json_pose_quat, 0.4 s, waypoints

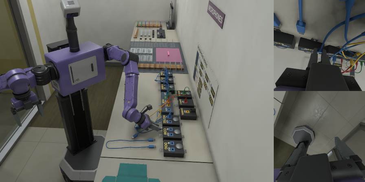R 346 -429 290, 0 0 -100, 0 -100 0, 94. L 632 155 52, 41 66 -64, -85 52 0, 15. Base. Camera 1266 -613 951, -61 58 -54, 69 72 0
{"right": {"position": [0.346, -0.429, 0.290], "rotation": [0.000, 1.000, 0.000, 0.001], "gripper": 0.094}, "left": {"position": [0.632, 0.155, 0.052], "rotation": [0.373, -0.442, 0.789, 0.208], "gripper": 0.015}, "base": [0.000, 0.000, 0.000]}

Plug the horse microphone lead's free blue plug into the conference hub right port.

{"left": {"position": [0.622, 0.170, 0.133], "rotation": [0.390, -0.539, 0.731, 0.152], "gripper": 0.000}}
